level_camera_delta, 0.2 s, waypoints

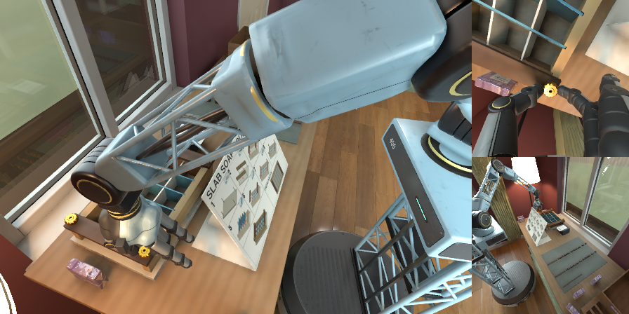R -182 606 275, 0 100 0, 100 0 2, 24, tips 0 -24 176, 30 103 174, 0 23 178, -30 103 174. Base. Camera 726, 4 72 70, 100 -6 0

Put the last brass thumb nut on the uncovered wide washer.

R501501499500426500504t500498500i500499501m500502500r500500501 B500500500
